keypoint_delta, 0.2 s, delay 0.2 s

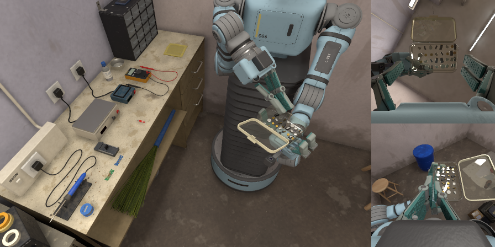R 208 440 402, 54 57 -62, -79 9 -60, 2. L 212 473 369, -34 -93 -16, 60 -8 -80, 120. Camera 902, -5 77 63, 100 6 0

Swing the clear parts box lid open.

R488504505489503492495502499 L550537520501500501501500501
